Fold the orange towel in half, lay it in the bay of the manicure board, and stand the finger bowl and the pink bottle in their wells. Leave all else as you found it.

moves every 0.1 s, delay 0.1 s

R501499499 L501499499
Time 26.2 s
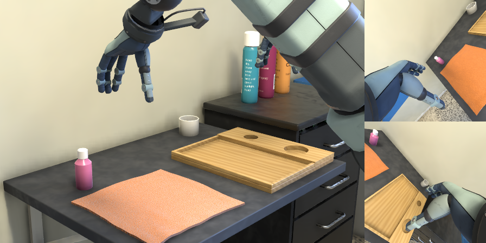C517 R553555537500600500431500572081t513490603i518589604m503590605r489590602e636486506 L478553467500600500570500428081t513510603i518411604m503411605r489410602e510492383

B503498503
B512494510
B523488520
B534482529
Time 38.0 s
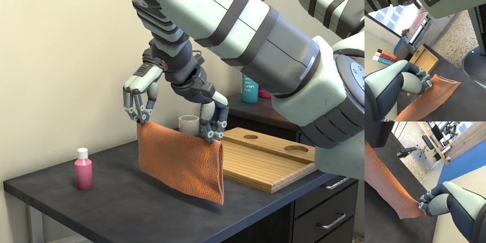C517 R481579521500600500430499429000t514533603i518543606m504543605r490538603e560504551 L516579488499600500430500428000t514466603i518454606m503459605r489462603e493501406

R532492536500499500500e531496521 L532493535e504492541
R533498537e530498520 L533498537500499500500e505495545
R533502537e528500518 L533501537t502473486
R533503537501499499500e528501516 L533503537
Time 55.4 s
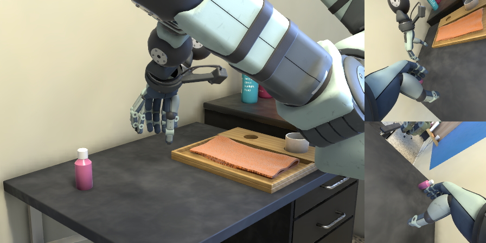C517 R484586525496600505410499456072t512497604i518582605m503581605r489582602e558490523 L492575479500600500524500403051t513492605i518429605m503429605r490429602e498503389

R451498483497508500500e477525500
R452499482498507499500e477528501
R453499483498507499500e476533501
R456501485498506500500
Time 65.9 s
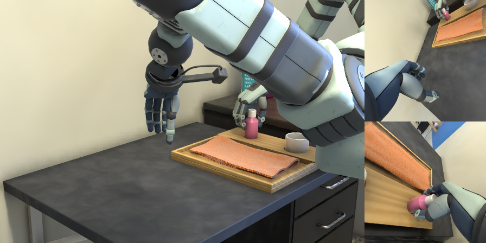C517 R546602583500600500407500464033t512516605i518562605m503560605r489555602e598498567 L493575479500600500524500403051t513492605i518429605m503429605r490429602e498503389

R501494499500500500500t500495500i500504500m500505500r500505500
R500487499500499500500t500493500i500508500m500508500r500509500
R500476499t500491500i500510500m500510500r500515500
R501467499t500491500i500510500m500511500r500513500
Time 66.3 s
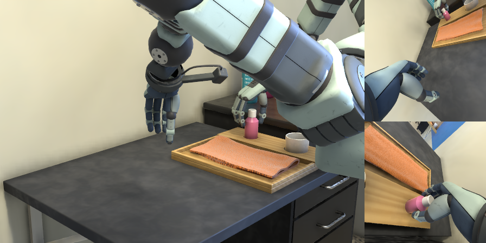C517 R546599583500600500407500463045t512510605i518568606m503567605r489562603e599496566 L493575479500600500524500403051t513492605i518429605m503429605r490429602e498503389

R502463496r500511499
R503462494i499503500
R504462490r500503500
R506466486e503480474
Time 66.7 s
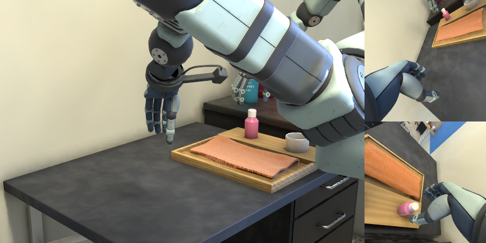C517 R547583581500600500407500463060t512503605i518576606m503576605r489576602e603488558 L493575479500600500524500403051t513492605i518429605m503429605r490429602e498503389

R505475488e494484477
R503483491e491490484
R501492495e494496493
Re497499498
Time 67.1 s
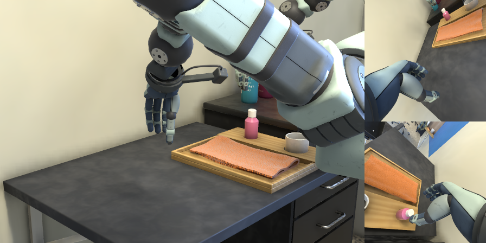C517 R549574577500600500407500463061t512502605i517576606m503576605r489576602e603481548 L493575479500600500524500403051t513492605i518429605m503429605r490429602e498503389

hold
hold
hold
R501499499
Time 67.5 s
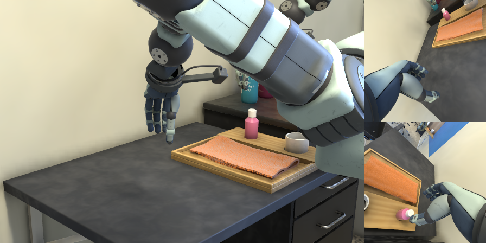C517 R549574577500600500407500463061t512502605i517576606m503576605r489576602e602480548 L493575479500600500524500403051t513492605i518429605m503429605r490429602e498503389

hold
hold
hold
hold
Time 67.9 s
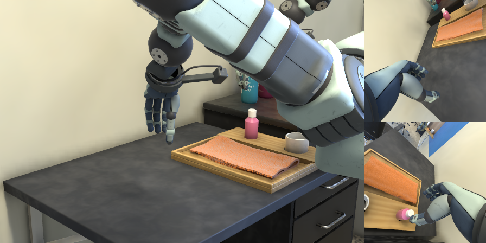C517 R549574577500600500407500463061t512502605i517576606m503576605r489576602e603480548 L493575479500600500524500403051t513492605i518429605m503429605r490429602e498503389

hold
hold
hold
hold
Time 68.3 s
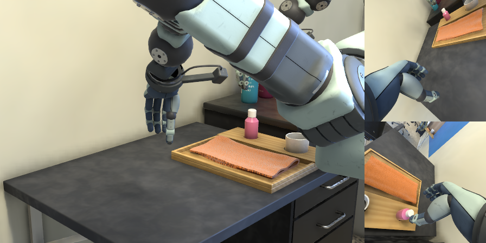C517 R549574577500600500407500463061t512502605i517576606m503576605r489576602e603480548 L493575479500600500524500403051t513492605i518429605m503429605r490429602e498503389

done
